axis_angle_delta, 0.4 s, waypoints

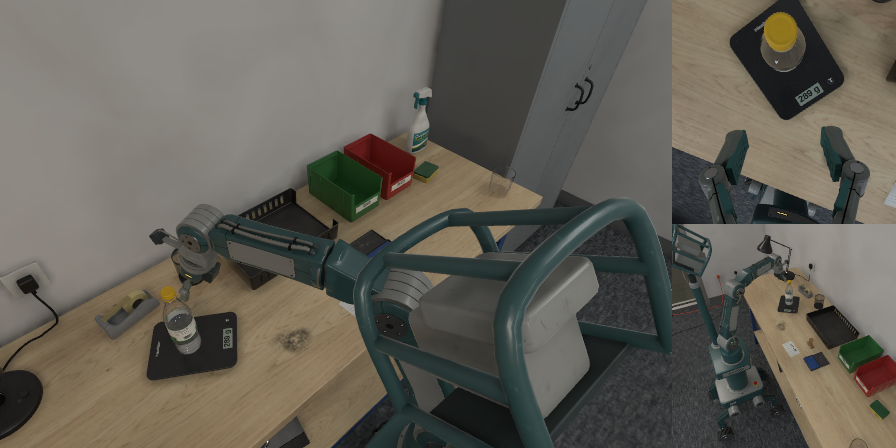R 528 247 293, 31 15 -94, 44 -90 0, 52. Base. Camera -91 416 996, 54 -50 -68, -68 -73 0

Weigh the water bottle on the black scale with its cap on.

position: -1.4 -0.7 0.5; rotation: -0.28 0.96 -0.02 0.2
base: 0.0 0.0 0.0
